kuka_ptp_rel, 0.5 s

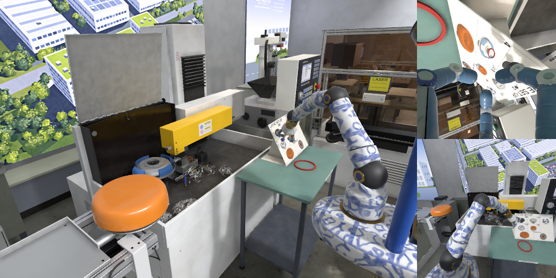R joints 36 38 1 89 -52 21 37, 571 -443 336, 35 -58 -73, 77 -27 58, 28, tips 0 -22 133, 19 11 132, -19 11 133. Torso joints 559. Base. Camera -2 1027 947, 59 -71 -38, -78 -63 -4

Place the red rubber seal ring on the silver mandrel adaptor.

PTP_REL {A1 8.34, A2 11.19, A3 -0.28, A4 -15.18, A5 25.36, A6 17.07, A7 -47.22}
GRIP(28.8)
